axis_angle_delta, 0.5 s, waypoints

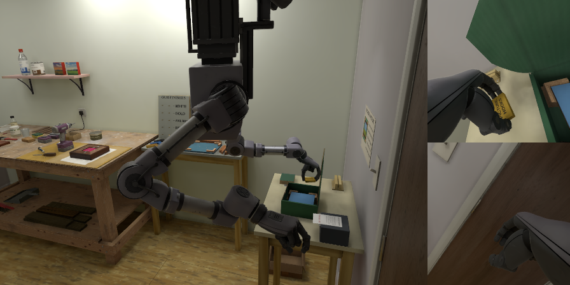R 239 -350 222, 40 -15 -91, 85 -31 42, 28, tips 15 26 125, 22 68 125, 5 68 125, -11 40 66, -27 38 59. L 462 417 78, -3 4 -100, -99 -12 3, 51, tips 15 -12 124, 23 -78 125, 5 -78 125, -12 -42 56, -27 -39 52. Base. Camera 70 -1099 811, -8 94 -32, 100 8 -4

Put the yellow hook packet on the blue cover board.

right position: 0.0 0.0 0.0; gripper: 2.7; thumb: 0.0 0.0 0.0; index: 0.0 0.0 0.0; middle: 0.0 0.0 0.0; ring: 0.0 0.0 0.0; little: 0.0 0.0 0.0
left position: -5.8 -7.1 6.2; rotation: -0.43 -0.14 -0.89 12.9; gripper: 3.7; thumb: 0.1 -1.2 -0.1; index: -0.1 0.6 -0.1; middle: 0.0 0.6 -0.1; ring: 0.0 0.0 0.0; little: 0.0 -0.1 -0.1
base: 0.0 0.0 0.0
